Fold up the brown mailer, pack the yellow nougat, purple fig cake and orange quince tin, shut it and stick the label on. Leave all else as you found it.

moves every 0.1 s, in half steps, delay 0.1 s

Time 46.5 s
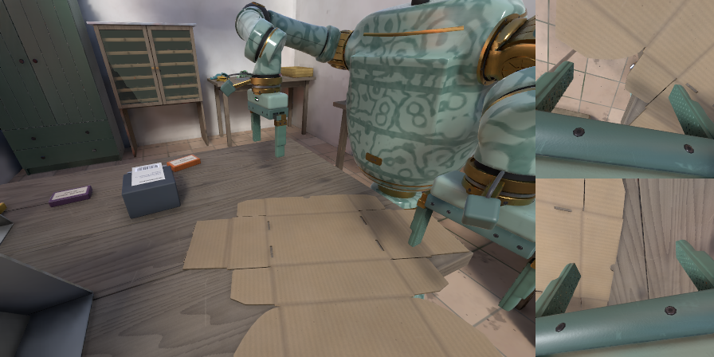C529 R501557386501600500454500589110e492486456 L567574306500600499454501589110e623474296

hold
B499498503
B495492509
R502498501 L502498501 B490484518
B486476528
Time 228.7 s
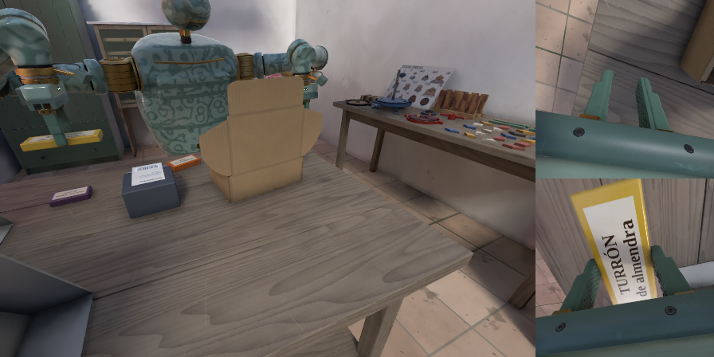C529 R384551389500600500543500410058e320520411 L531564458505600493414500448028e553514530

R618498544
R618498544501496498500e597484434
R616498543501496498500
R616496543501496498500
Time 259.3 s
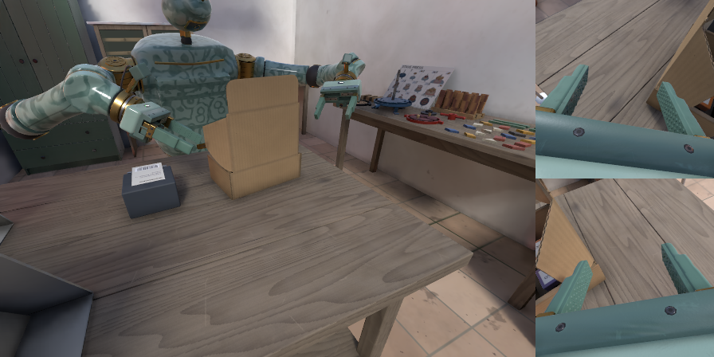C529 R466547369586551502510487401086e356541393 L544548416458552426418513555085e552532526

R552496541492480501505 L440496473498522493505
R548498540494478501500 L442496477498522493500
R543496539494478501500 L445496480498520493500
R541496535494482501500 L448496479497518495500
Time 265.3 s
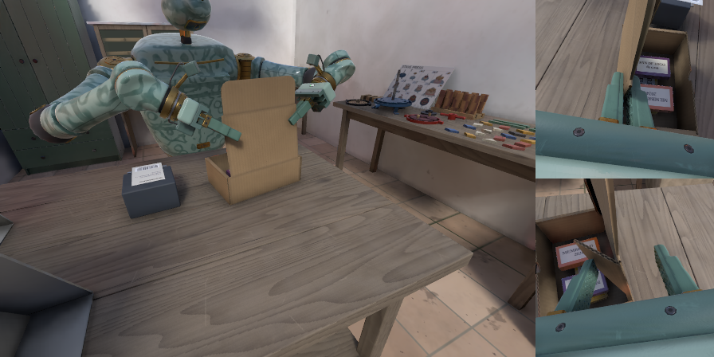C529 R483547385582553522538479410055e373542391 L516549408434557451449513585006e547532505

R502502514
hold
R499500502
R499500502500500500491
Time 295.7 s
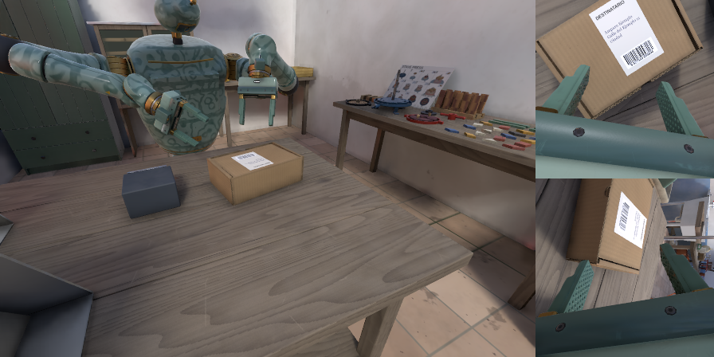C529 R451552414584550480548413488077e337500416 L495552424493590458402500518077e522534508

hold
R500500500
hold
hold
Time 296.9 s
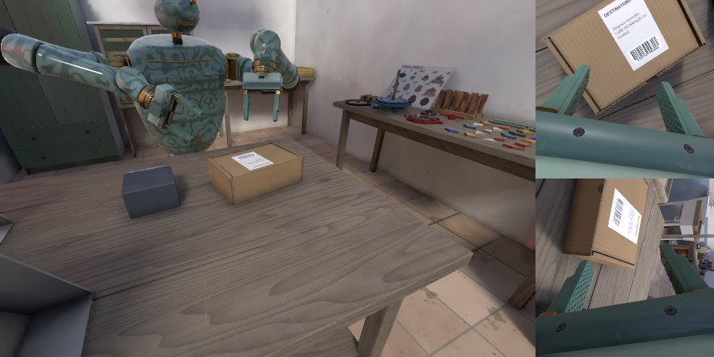C529 R451551414584550480549414488077e337500417 L496551425493590458402500518077e522534509

done
